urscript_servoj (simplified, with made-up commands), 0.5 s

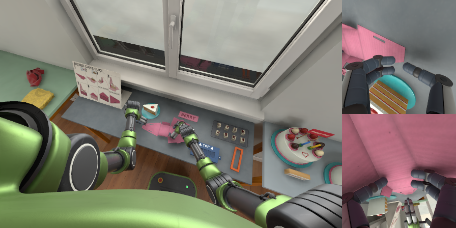R joints -32 5 68 -9 -28 -120, 475 90 8, 1 53 -85, -98 15 9, 44, tips 0 -31 129, 12 30 131, -12 30 130. L joints 17 8 73 -17 -76 -105, 483 322 24, -1 -38 -93, 3 93 -38, 14, tips 0 16 130, 12 -15 130, -12 -15 131. Torso joints 751. Base. Camera 94 15 960, 48 10 -87, 21 -98 0
right: servoj([-0.5586, 0.0799, 1.1841, -0.1609, -0.4862, -2.0913])
right: rq_move(166)
right: set_thumb([0.000, -0.031, 0.129])
right: set_index([0.012, 0.030, 0.131])
right: set_middle([-0.012, 0.030, 0.130])
left: servoj([0.2884, 0.1380, 1.2790, -0.3027, -1.3258, -1.8317])
left: rq_move(226)
left: set_thumb([0.000, 0.016, 0.130])
left: set_index([0.012, -0.015, 0.130])
left: set_middle([-0.012, -0.015, 0.131])
set_torso([0.751])
set_base([0.000, 0.000, 0.0000])

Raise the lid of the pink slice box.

right: servoj([-0.5530, 0.0962, 1.1418, -0.1299, -0.4824, -2.1155])
right: rq_move(142)
right: set_thumb([0.000, -0.043, 0.133])
left: servoj([0.2861, 0.1315, 1.2600, -0.3063, -1.3060, -1.8096])
left: set_index([0.012, -0.015, 0.131])
